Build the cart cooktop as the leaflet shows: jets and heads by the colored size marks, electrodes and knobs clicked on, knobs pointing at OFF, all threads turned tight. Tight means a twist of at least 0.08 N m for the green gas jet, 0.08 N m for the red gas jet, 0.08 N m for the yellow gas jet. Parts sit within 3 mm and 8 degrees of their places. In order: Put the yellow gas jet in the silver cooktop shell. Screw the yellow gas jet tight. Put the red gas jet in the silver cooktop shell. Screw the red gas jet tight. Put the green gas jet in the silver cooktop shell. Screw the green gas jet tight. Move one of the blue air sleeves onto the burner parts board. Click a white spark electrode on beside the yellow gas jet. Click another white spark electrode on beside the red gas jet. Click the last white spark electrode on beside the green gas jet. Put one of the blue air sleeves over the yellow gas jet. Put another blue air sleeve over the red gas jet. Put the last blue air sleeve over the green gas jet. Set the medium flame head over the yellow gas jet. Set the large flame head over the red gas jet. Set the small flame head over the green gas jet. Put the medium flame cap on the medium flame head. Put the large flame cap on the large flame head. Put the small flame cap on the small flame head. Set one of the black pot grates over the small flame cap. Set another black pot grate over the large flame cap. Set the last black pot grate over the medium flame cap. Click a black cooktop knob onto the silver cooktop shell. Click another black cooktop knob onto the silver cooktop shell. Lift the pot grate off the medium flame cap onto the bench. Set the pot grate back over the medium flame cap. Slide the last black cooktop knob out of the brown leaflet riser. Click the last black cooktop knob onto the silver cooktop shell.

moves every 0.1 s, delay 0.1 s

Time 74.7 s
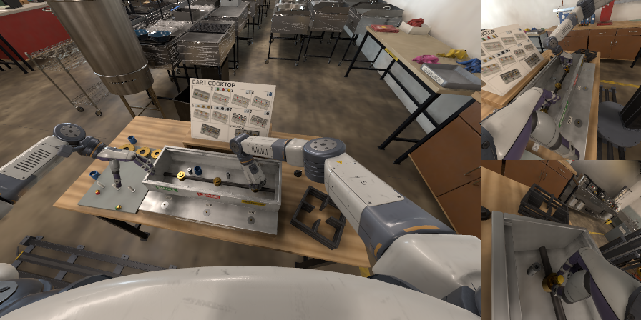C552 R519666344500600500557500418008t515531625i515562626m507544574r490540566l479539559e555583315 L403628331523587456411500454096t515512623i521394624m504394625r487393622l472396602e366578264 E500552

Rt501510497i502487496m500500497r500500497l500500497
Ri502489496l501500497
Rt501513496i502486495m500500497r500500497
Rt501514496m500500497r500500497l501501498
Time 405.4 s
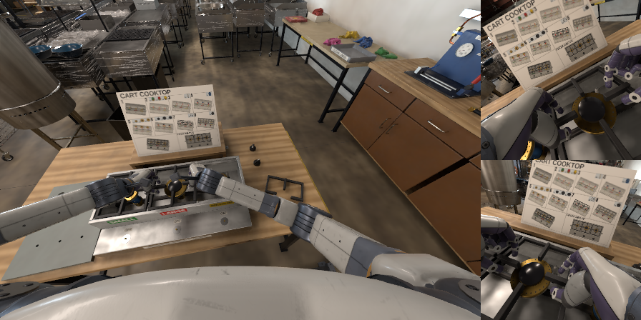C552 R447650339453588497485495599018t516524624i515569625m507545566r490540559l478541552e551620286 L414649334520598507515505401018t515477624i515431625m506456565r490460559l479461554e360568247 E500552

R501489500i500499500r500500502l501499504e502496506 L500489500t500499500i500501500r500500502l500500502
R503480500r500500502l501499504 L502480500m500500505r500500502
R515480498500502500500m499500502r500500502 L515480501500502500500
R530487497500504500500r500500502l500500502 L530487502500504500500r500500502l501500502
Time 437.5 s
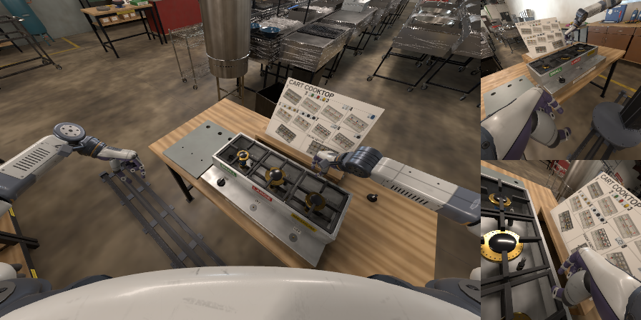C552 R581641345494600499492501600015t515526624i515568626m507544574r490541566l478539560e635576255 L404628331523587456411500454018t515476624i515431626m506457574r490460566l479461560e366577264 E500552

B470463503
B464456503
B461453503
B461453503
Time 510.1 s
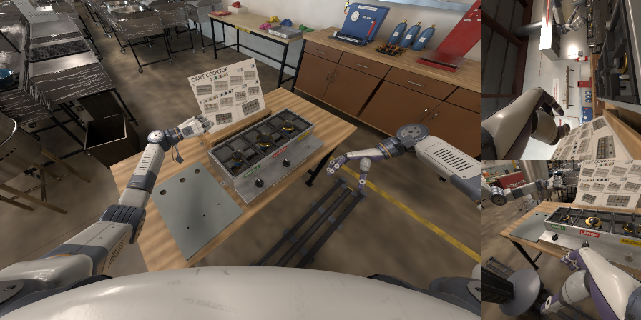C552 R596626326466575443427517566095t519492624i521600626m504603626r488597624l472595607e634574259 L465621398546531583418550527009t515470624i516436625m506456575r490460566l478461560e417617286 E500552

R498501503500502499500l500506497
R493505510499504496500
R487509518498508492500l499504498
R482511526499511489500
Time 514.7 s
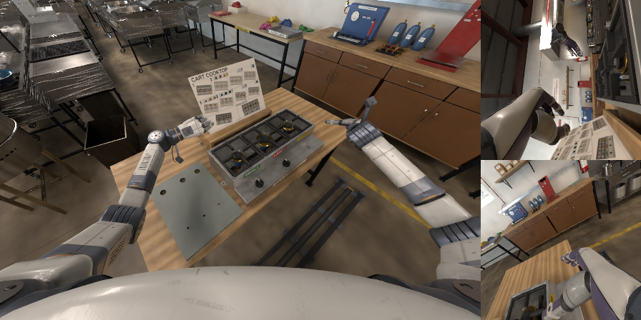C552 R609612389472548583596517522096t515488623i521604625m504607625r488607622l472604602e622596265 L465621398546531583418550527009t515470624i516436625m506456575r490460566l478461560e417617286 E500552

Re474531499
Re472530500
R500500500e468530502
Re465528503
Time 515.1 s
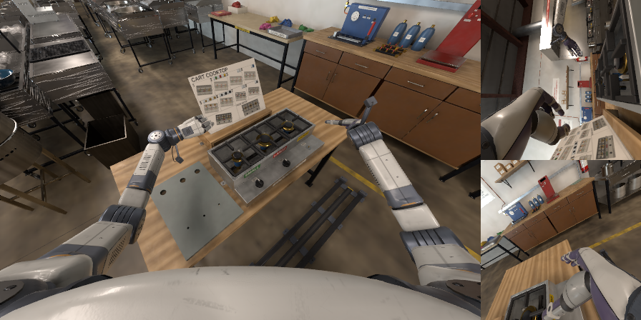C552 R609612389472548583596517522096t515488623i521604625m504607625r488607622l472604602e612608265 L465621398546531583418550527009t515470624i516436625m506456575r490460566l478461560e417617286 E500552

Re463525505
R500500500e461523506
Re470516506
hold
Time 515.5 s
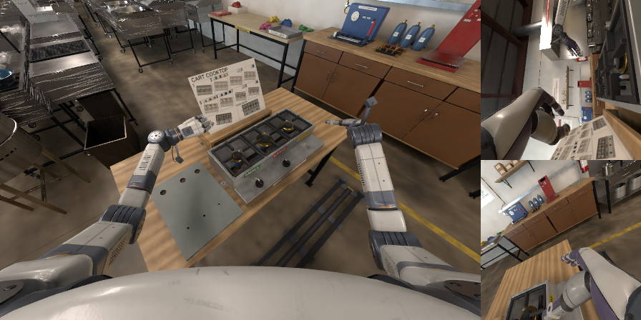C552 R609612389472548583596517522096t515488623i521604625m504607625r488607622l472604602e597619267 L465621398546531583417550527009t515470624i516436625m506456575r490460566l478461560e417617286 E500552

hold
hold
R501500499
B501497503
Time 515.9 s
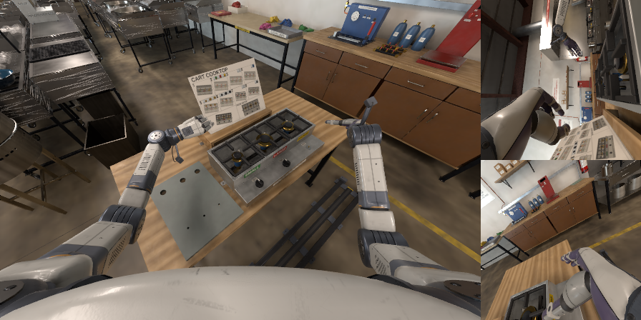C552 R609612389472548583596517522096t515488623i521604625m504607625r488607622l472604602e593620268 L465621398546531583418550527009t515470624i516436625m506456575r490460566l478461560e417617286 E500552

R500500500 L500500500 B506492511
B513484523
B519475534
B524467543
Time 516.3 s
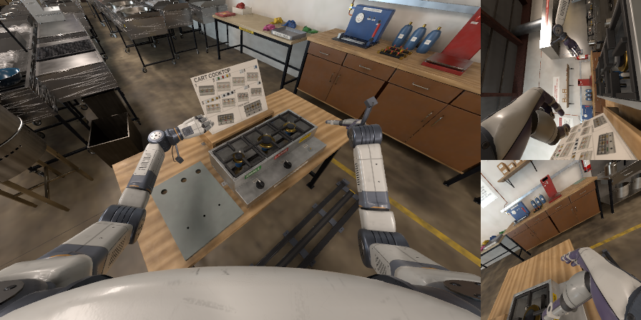C552 R610611389473547584596517522096t515488623i521604625m504607625r488607622l472604602e594620269 L466620398546531583418550527009t515470624i516436625m506456575r490460566l478461560e418617287 E500552

B528460551
B531453559
B533447565
B532442570
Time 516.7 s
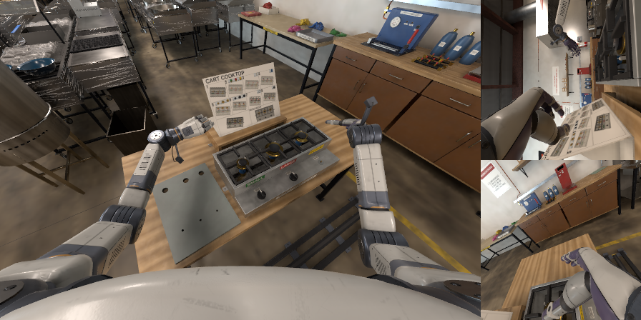C552 R610612389473548584596517522096t515488623i521604625m504607625r488607622l472604602e594620268 L466621398546531583418550527009t515470624i516436625m506456575r490460566l478461560e418617286 E500552

B529438571
B527435572
B524434573
B519436570
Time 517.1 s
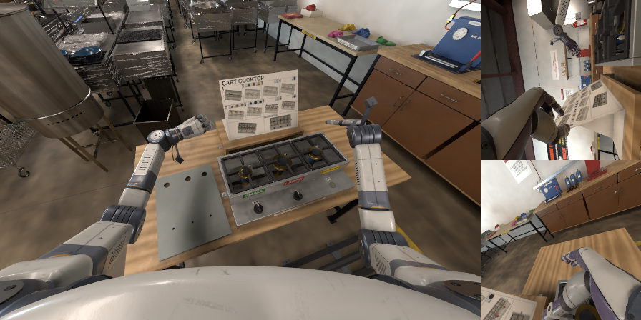C552 R609612389473548583596517522096t515488623i521604625m504607625r488607622l472604602e596620271 L466621397546531583418550527009t515470624i516436625m506456575r490460566l478461560e419617284 E500552

B515440565
B511445559
B507451552
B504458545
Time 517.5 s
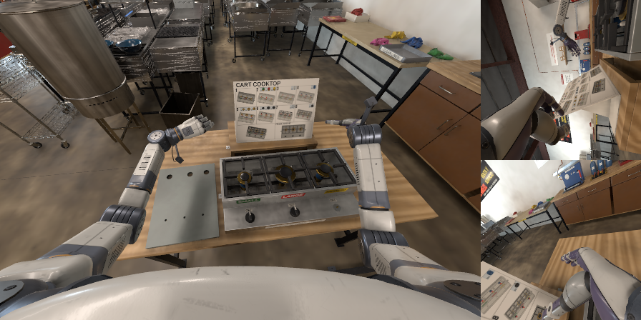C552 R609612389472548583596517522096t515488623i521604625m504607625r488607622l472604602e593620267 L465621397546531583417550527009t515470624i516436625m506456575r490460566l478461560e417617285 E500552

B502468536
B500478525
B500487514
hold
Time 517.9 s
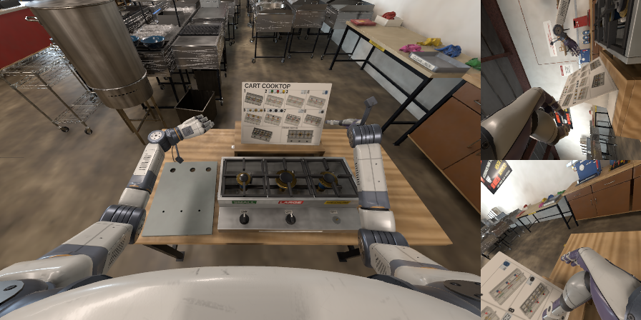C552 R609612389472548584596518522096t515488623i521604625m504607625r488607622l472604602e593620268 L465621398546531583417550527009t515470624i516436625m506456575r490460566l478461560e417617286 E500552

hold
hold
hold
hold
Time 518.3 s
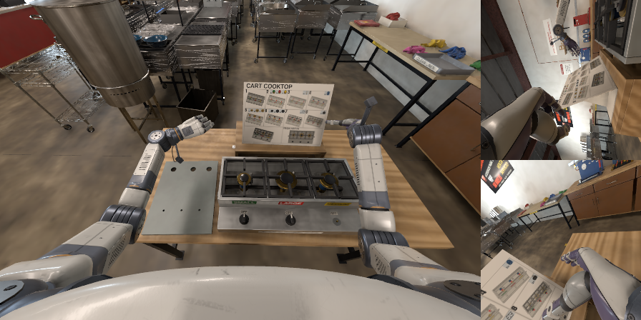C552 R609612389473548584596517522096t515488623i521604625m504607625r488607622l472604602e594620267 L466621398546531583418550527009t515470624i516436625m506456575r490460566l478461560e418617286 E500552

hold
hold
hold
hold
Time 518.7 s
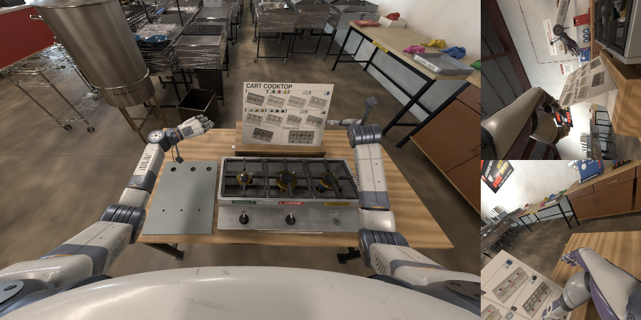C552 R609612389473548584596517522096t515488623i521604625m504607625r488607622l472604602e594620267 L465621398546531583418550527009t515470624i516436625m506456575r490460566l478461560e417617286 E500552

hold
hold
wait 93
R497502509 L501507503
R494505519 L502514506
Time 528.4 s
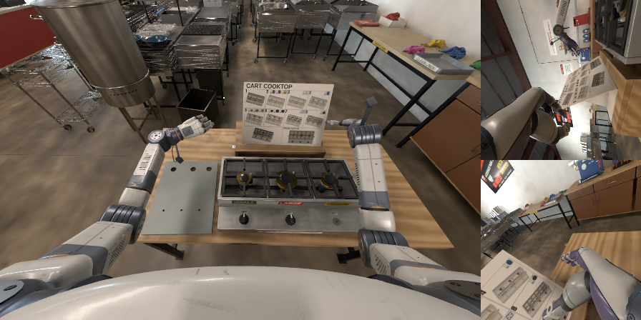C552 R609612389473548584596517522096t515488623i521604625m504607625r488607622l472604602e594620268 L465621398546531583418550527009t515470624i516436625m506456575r490460566l478461560e417617286 E500552

R489508531 L503521509
R487509537 L502525511
R488509537 L502526511500499500500
R491509533501500500500 L503525510
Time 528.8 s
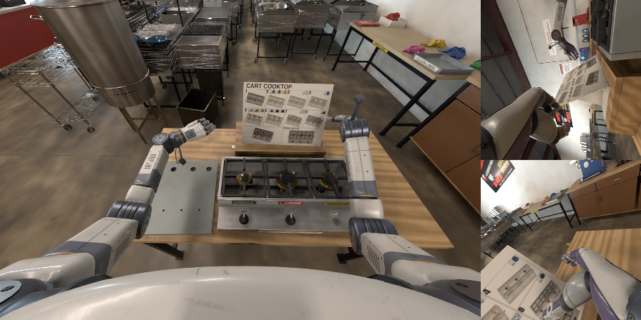C552 R606614398472548583596517522096t515488623i521604625m504607625r488607622l472604602e588618277 L466627400546531583418550527009t515470624i516436625m506456575r490460566l478461560e422615289 E500552

R494508529 L504521508500499501500
R497507526e494487521 L503517506
R496506521500500500500 L502510503
R495504515
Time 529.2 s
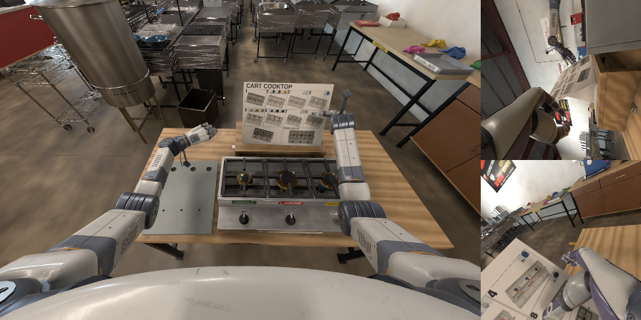C552 R603618413472547584596517522096t515488623i521604625m504607625r488607622l472604602e584613287 L468638404545531584417549526009t515470624i516436625m506456575r490460566l478461560e427613294 E500552

R493502507
R492501502
R491500501
R490500501
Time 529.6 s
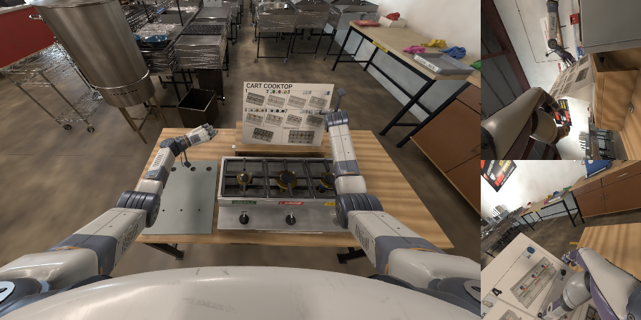C552 R601619417472547584596517522096t515488623i521604625m504607625r488607622l472604602e582611290 L468638405545531584417549526009t515470624i516436625m506456575r490460566l478461560e427612295 E500552

R489500501
R487500500
R487500500 L499500500
R487500500
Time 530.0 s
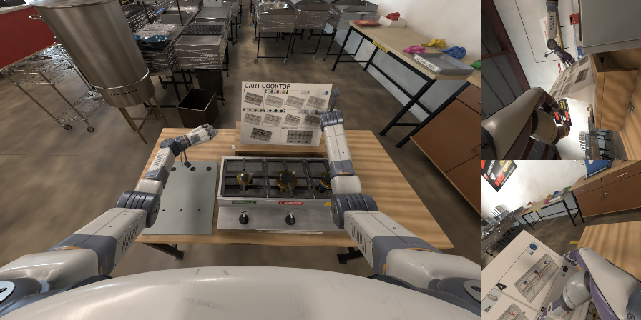C552 R596619417472547584596517522096t515488623i521605624m504607625r488607622l472604602e579612290 L468638404545531584417549526009t515470624i516436625m506456575r490460566l478461560e427612295 E500552

R487500500
R487500500i501502499
R487500501
R488500501
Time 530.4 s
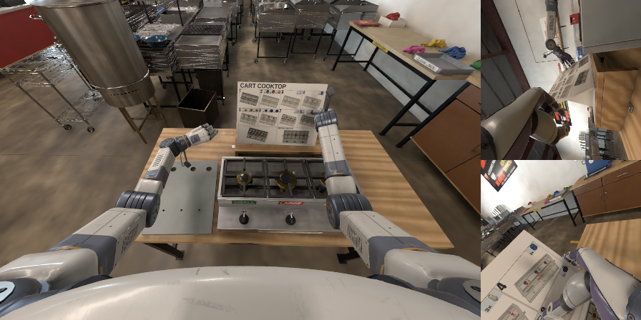C552 R592619417472547584596517522096t515488623i521605624m504607625r488607622l472604602e576613291 L468638405545531584417549526009t515470624i516436625m506456575r490460566l478461560e427612295 E500552

R488500500
R487500500
R487500500i500504499e499500500
R488500501e502498501
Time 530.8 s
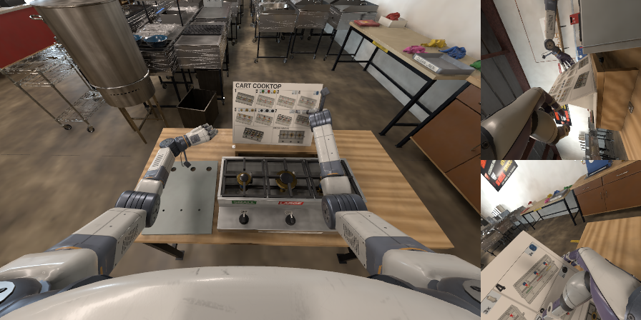C552 R587619417472547584596517522096t515488623i521604625m504607625r488607622l472604602e573614291 L468638405545531584417549526009t515470624i516436625m506456575r490460566l478461560e427612295 E500552

R493500500i500504498
hold
hold
Ri500498501
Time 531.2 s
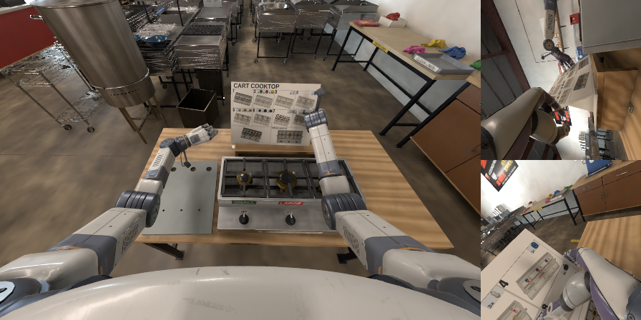C552 R583619418472547584596517522096t515488623i521608623m504607625r488607622l472604602e573613291 L468638405545531584417549526009t515470624i516436625m506456575r490460566l478461560e427612295 E500552

hold
R497500500
R491500500i500498501e501499501
R487500500i499497501e502499501
R487500500e502498501
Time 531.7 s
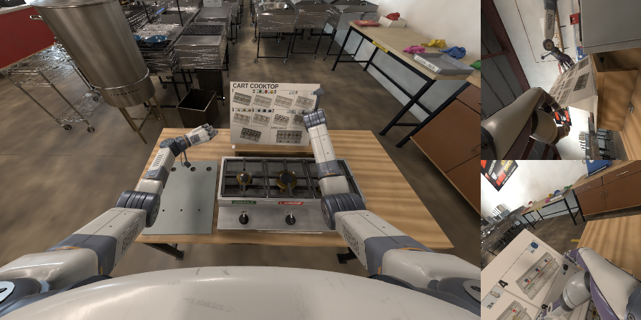C552 R582619418472547584596517522096t515487623i521607623m504607625r488607622l472604602e573613291 L468638405545531584417549526009t515470624i516436625m506456575r490460566l478461560e427612295 E500552

R487500500i499497501e499499501
R488500500
R487500500i500498501
R487500500e499499502
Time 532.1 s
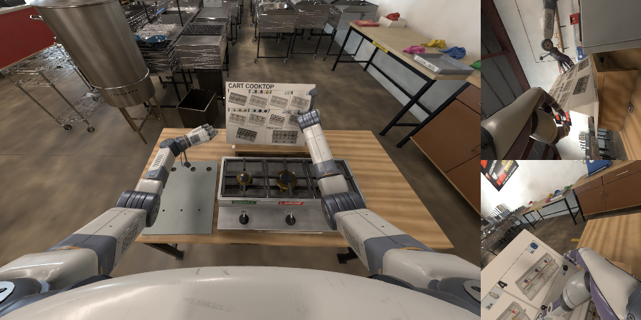C552 R576619418472547584596517522096t515487623i521606624m504607625r488607622l472604602e573613291 L468639405545531584417549526009t515470624i516436625m506456575r490460566l478461560e427612295 E500552

R487500500e502498502
R489500500e502498502
R488500500i500499500e498499502
R488500500
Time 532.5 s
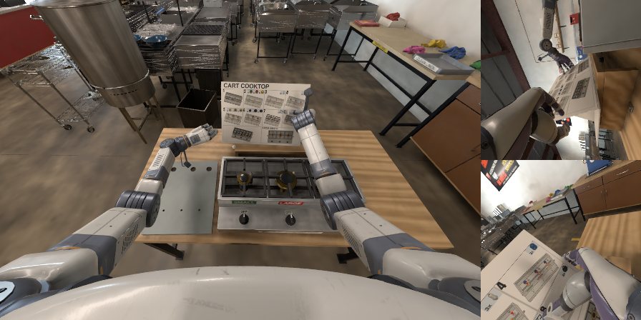C552 R571619418472547584596517522096t515487623i521605625m504607625r488607622l472604602e573613292 L468638405545531584417549526009t515470624i516436625m506456575r490460566l478461560e427612295 E500552

R491500500
Ri500503499
Ri501505498
Ri501506498
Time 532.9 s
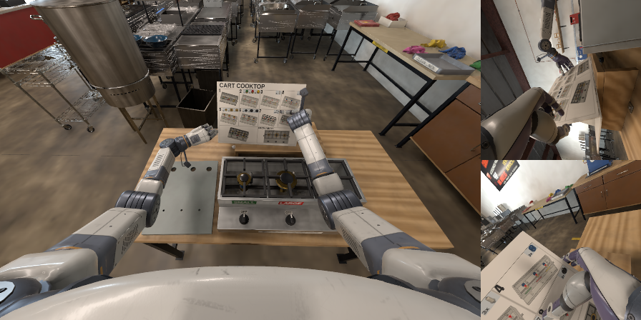C552 R568619418472547584596517522096t515487623i521601626m504607625r488607622l472604602e572613292 L468639405545531584417549526009t515470624i516436625m506456575r490460566l478461560e428612295 E500552

Ri500504499
hold
hold
R508499494
